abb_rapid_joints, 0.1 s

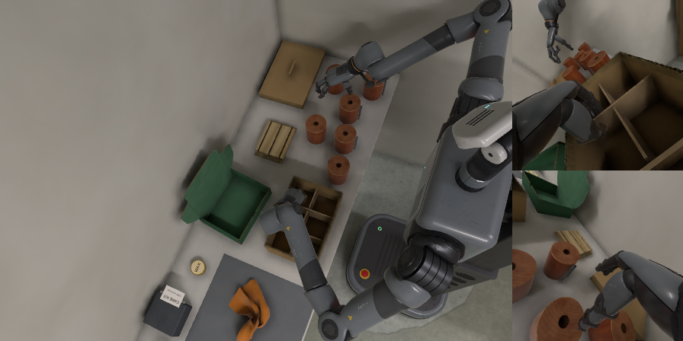R joints -4 101 -26 124 62 -21 27, 488 -363 151, 4 1 -100, 92 38 4, 94, tips 17 -9 123, 28 100 125, 6 104 124, -13 41 66. L joints 25 46 -41 109 84 -65 -51, 468 79 77, -1 -9 -100, 7 99 -9, 18, tips 17 -29 123, 25 -63 125, 6 -63 125, -13 -41 60. Torso joints 723. Base. Camera 255 445 1468, 27 -29 -92, -91 -39 -14
T_ROB_R: MoveAbsJ [-4.4,100.7,-26.4,124.1,62.0,-21.3,26.5], vmax, fine, tool0;
T_ROB_R: g_MoveTo 94.5;
T_ROB_R: Set_thumb [16.6,-8.9,123.0];
T_ROB_R: Set_index [28.5,100.2,125.4];
T_ROB_R: Set_middle [5.6,103.9,124.4];
T_ROB_R: Set_ring [-13.1,40.6,66.2];
T_ROB_L: MoveAbsJ [25.5,46.5,-40.8,108.9,83.6,-65.4,-51.2], vmax, fine, tool0;
T_ROB_L: g_MoveTo 17.7;
T_ROB_L: Set_thumb [16.5,-28.7,123.0];
T_ROB_L: Set_index [24.9,-62.9,124.7];
T_ROB_L: Set_middle [5.6,-63.1,124.7];
T_ROB_L: Set_ring [-13.3,-41.0,59.6];
Set_torso [722.6];
Set_base [0.0,0.0,0.0];

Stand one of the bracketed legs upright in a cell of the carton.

T_ROB_R: MoveAbsJ [1.5,103.5,-29.8,123.2,86.2,-19.9,-0.4], vmax, fine, tool0;
T_ROB_R: g_MoveTo 96.0;
T_ROB_R: Set_thumb [16.6,-11.3,122.3];
T_ROB_R: Set_index [28.5,104.8,124.2];
T_ROB_R: Set_middle [5.6,105.6,124.9];
T_ROB_R: Set_ring [-13.4,40.7,65.7];
T_ROB_L: MoveAbsJ [26.2,48.1,-39.0,111.8,84.9,-67.2,-48.7], vmax, fine, tool0;
T_ROB_L: g_MoveTo 26.4;
T_ROB_L: Set_thumb [16.5,-25.2,124.0];
T_ROB_L: Set_index [25.3,-68.2,124.5];
T_ROB_L: Set_middle [5.6,-68.0,124.6];
T_ROB_L: Set_ring [-13.3,-40.0,65.6];
